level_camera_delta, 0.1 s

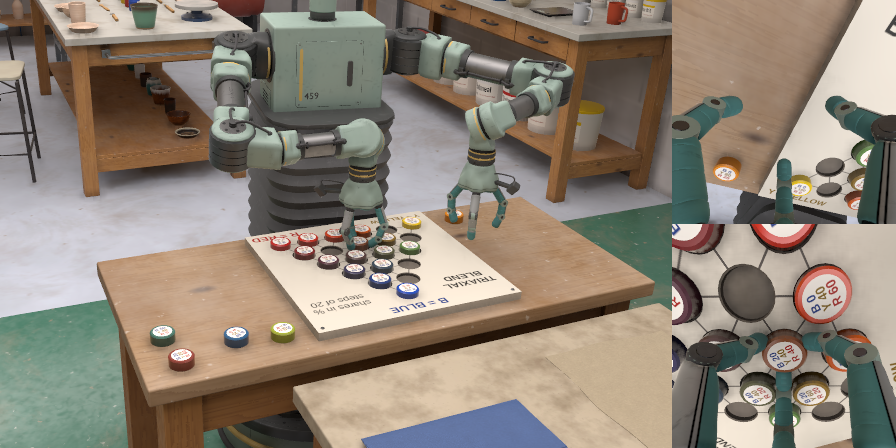R 80 821 1697, 0 100 0, 59 0 81, 40, tips 0 -27 146, 24 15 146, -24 14 146. L 339 787 1730, 0 100 0, -24 0 -97, 91, tips 0 54 146, 46 -27 146, -46 -26 146. Base. Camera 853, 2 42 91, 100 -4 0

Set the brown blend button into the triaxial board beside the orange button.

R500500500500500500498t500500500i500500500m499501501 L500500500500500500501t500500500i500500500m500500500 B500500500
